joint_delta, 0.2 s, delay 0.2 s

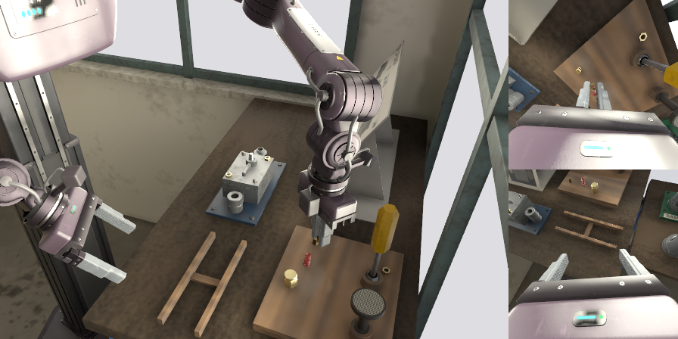R joints 45 71 -111 133 15 -34 -129, 329 -112 937, 52 44 -73, 64 -76 0, 98. L joints 69 19 -87 54 -75 -14 4, 571 143 899, 0 0 -100, 88 -48 0, 12. Torso joints 858. Base. Camera 788 -380 1463, -46 66 -60, 82 58 0

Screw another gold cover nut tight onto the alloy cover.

R501500500499499500501500 L540680431845493509886496 B500500500
